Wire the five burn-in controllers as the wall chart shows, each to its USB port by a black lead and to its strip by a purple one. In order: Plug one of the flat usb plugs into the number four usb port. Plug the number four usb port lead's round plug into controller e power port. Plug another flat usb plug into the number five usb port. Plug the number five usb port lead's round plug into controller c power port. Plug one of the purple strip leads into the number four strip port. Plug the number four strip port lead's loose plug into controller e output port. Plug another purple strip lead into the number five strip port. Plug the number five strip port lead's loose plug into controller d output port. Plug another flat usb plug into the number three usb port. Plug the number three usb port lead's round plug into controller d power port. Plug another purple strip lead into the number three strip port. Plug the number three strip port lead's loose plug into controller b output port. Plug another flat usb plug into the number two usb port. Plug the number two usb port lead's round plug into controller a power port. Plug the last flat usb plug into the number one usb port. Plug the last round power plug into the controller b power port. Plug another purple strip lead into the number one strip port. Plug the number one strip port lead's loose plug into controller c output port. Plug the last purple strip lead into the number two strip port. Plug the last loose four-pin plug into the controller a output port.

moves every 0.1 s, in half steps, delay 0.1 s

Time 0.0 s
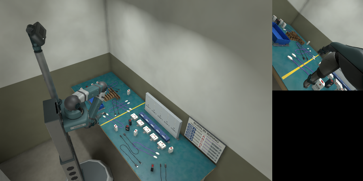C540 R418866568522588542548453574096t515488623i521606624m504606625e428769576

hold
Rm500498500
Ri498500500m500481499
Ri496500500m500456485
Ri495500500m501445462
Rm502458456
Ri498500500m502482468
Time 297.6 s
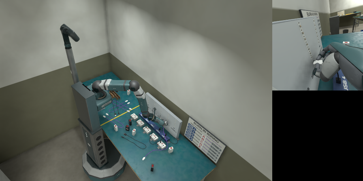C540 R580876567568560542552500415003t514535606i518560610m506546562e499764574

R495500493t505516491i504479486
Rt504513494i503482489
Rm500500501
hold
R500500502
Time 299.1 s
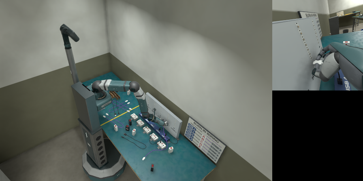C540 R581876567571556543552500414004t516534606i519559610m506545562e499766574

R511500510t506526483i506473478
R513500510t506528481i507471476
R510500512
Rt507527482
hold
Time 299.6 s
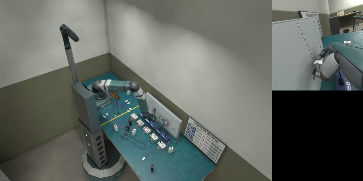C540 R582876568571556543552500415003t514535605i518561610m506545563e499766574

hold
R511502508
R513502510498498500500
R512502512
R512502514500498500500
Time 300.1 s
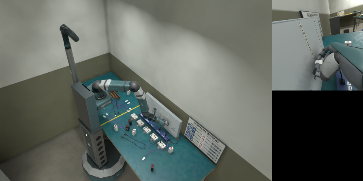C540 R582876568570556543553500415003t514535605i518561610m506545563e499766575

R515502517
R517502519
hold
R516502515498498500500
R512500512
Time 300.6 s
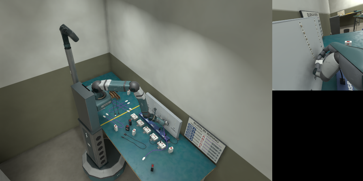C540 R583876568570556544553500415003t514536605i518562610m506545562e499766575

R511500510
R507502507
R505502507
hold
hold
R505500507500500500500t506523485i506472479m500500501
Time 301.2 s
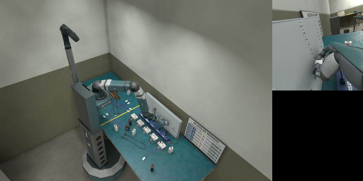C540 R582876568570556543553500415003t514536605i518562610m506545562e499766575

Rt504510494i503485489m500500504
Rt503495501i500502496m500499509
Rt502489501i499509498m500499507
Rt502488501i499510498m500500506
Rt502487502i499508500m500500504
Rt502490502i500502500m500500505
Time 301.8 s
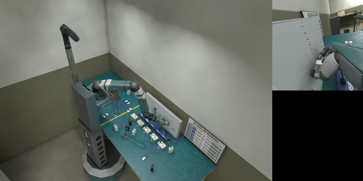C540 R583875569570556543553500415015t516527605i517570607m506544570e499766575

Ri500500501m500500506
Rm500501506
Rt503496502m500501505
R502500500t503497502
R495494495t503498502
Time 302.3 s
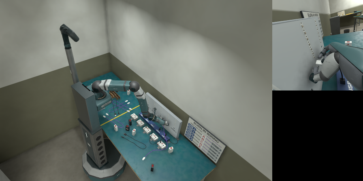C540 R582875569570556543553500415021t516521606i517571608m506543576e499766575

R487488490500502500500t503499501
R482484485500504500500m500500499
R478482484t499503499m500500497
R478484484500504500500t498504499m500499496
R486482489
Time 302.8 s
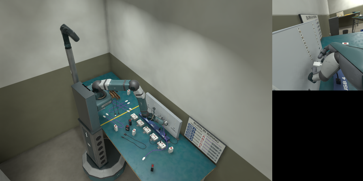C540 R578872566571556542551499414022t518521607i517571608m506544576e498761573

R492478497
R498462500
R500440500
R502418502
R499402504
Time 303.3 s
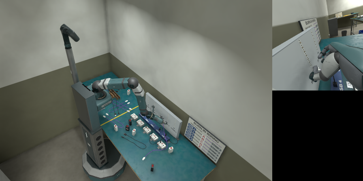C540 R577861565572556541550499413019t517523606i517571608m506543574e494749574

R496404512497496504500
R491418519493494505500
R483440532490488509500
R473462542486484512500
R467480551481480515500
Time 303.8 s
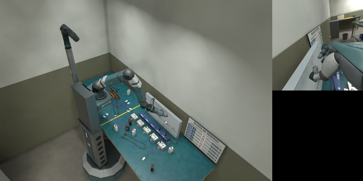C540 R574841570567562542555497417019t517523606i517571608m506543574e485730578

R462490559479476517500
R460494560479476517500
R458496558479474517500
R458496556479474517500
R456496556479474517500
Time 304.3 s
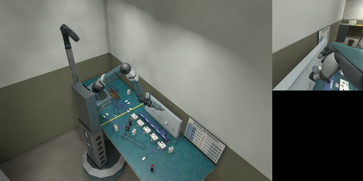C540 R564839582550577541570492429019t517523606i517571608m506543574e480723583

R455496553479472515500
R455496551479472515500
R455496549479472515500
R456496547481472515500
R456496545482472513500
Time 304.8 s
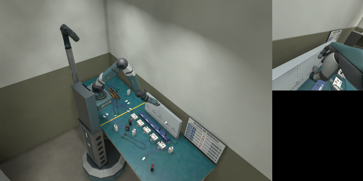C540 R550839596527590534588492453019t517523606i517571608m506543574e472715590

R456496543482472513500
R454498543482470513500
R455498541482470511500
R455498539482470511500
R457498538482470511500
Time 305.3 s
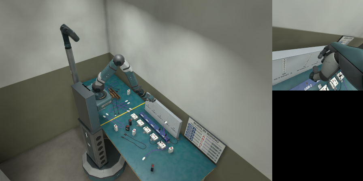C540 R538838606509597522598496479019t517523606i517571608m506543574e465710594

R458498536482470511500
R460498536484470512500
R462496536484468512500
R464498535484468512500
R466498533484468510500
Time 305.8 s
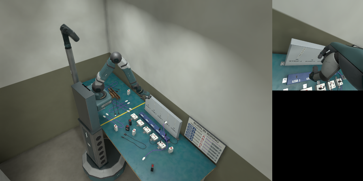C540 R526838614495600506600504507019t517523606i517571608m506543574e459706598

R467498531484468510500
R468498531484468510500
R470498532486468510500
R472500532487468508500
R474500532487468508500
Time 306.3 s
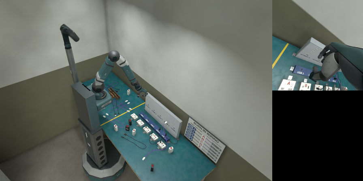C540 R518837621487599490593516534019t517523606i517571608m506543574e456705602

R476500533486468510500
R478498533486466510500
R481498531487466508500
R483500532489466508500
R486500534489466508500
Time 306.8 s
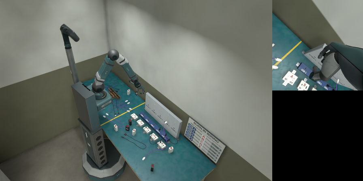C540 R512837628486595473577528558019t517523606i517571608m506543574e455705606

R496500538489466508500
R505500541489466508500
R513498547489466508500
R516500549489466508500
R518500552491466507500
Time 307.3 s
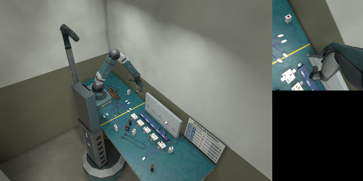C540 R513837638490591459553540575019t517523606i517571608m506543574e458708612

R514500551491466507500
R508498548491466507500
R503498545490466509500
R495500540490466509500
R486500536490466509500
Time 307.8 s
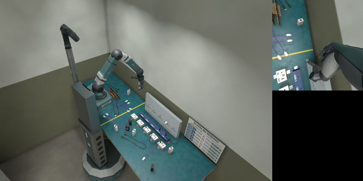C540 R516836649498586448525550583019t517523606i517571608m506543574e462713619

R480500533491466507500
R479500531493466507500
R479500529492466509500
R477498529490466509500
R475498526492466509500
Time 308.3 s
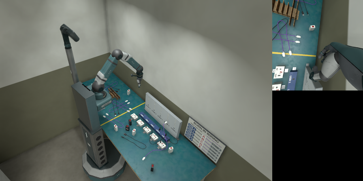C540 R512836657510582443495558581019t517523606i517571608m506543574e461716625

R472500524492466509500
R470500521492466509500
R470500521492466509500
R468498519492466509500
R467498517492466511500
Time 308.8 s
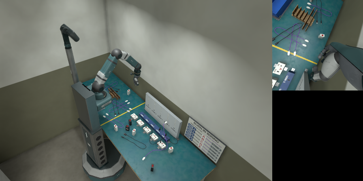C540 R505836664522579442466561571019t517523606i517571608m506543574e459717631

R467498517492466511500
R467500517492466511500
R467500515494466511500
R466500511494466511500
R464498508494466511500
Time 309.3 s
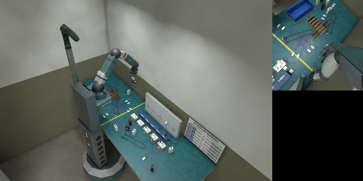C540 R496836668532578446440561552019t517523606i517571608m506543574e456718635

R464498508494466511500
R464498508494466511500
R464498508494466513500
R464498506494466513500
R473498504494474509500
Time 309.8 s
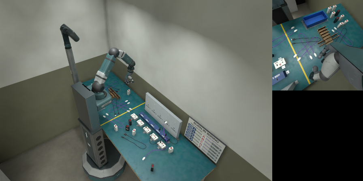C540 R487835671540579453421555526019t517523606i517571608m506543574e451719639

R488500502497488506500
hold
R502500498500500500500
hold
hold
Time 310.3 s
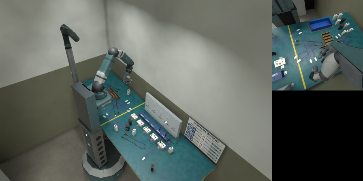C540 R484835672541580455417553518019t517523606i517571608m506543574e451719639

R486500500497486506500
R471498501496472512500
R463498504494466513500
R463496504494468513500
R469498503496470513500
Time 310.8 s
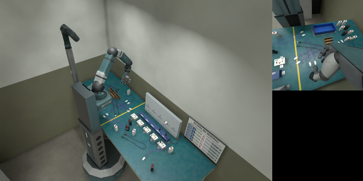C540 R478835672543582461412547501019t517523606i517571608m506543574e448719641

R475498502496474512500
R482500499497482508500
R488500500497490506500
hold
hold
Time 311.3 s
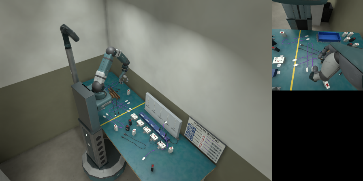C540 R472835673543584466410540484019t517523606i517571608m506543574e445719643

hold
hold
hold
B499500496
B496500490
B493500482
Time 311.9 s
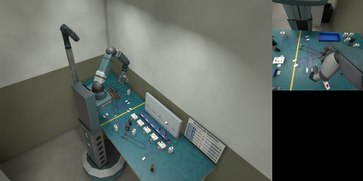C540 R473835672542584465409539485019t517523606i517571608m506543574e446719642

B491500475
B488500467
R502500498 B485501460
B483501454
B481501448
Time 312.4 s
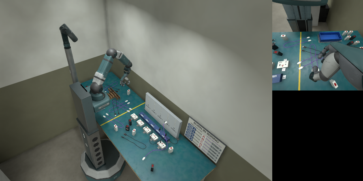C540 R479835659538584460408539496019t517523606i517571608m506543574e448719632

B479501443
B477502437
R500500498 B474502432
B472502427
B471502423
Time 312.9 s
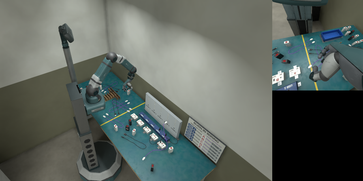C540 R485835632528584453410539517019t517523606i517571608m506543574e449719614

B471503420
B469503417
B468503416
R498498500 B467503414
B467503413
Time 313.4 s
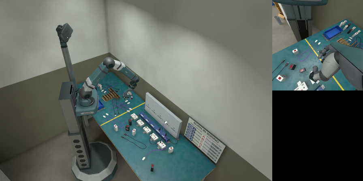C540 R483835597512584447419539543019t517523606i517571608m506543574e444719590

R500500500 B467503413
B467503414
B467503414
B467503416
B468503418
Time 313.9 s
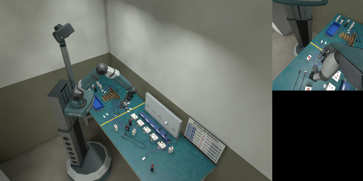C540 R470835561495584446437539567019t517523606i517571608m506543574e431719568

B469503420
B471503424
B472503427
B473502432
B475502437
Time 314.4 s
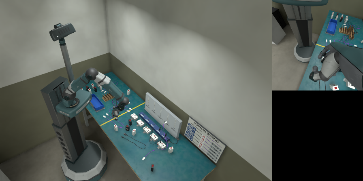C540 R450835535480584449458539582019t517523606i517571608m506543574e414719552

B477502440
R502500502 B479502445
B482502452
B484502458
B486501464
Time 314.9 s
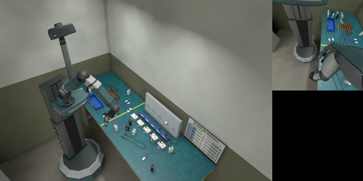C540 R432835521471584454474539588019t517523606i517571608m506543574e400719545

B489501471
B492501477
B494501482
R502500502 B497501490
hold
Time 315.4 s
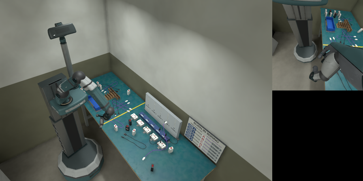C540 R425835517467584456481539590019t517523606i517571608m506543574e394719543

hold
hold
hold
hold
hold
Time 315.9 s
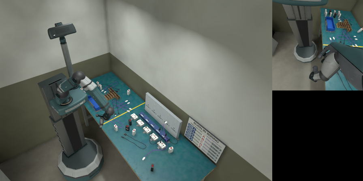C540 R425835517467584456481539590019t517523606i517571608m506543574e394719543

hold
B502500500
B507500501
B515500501
B524500499
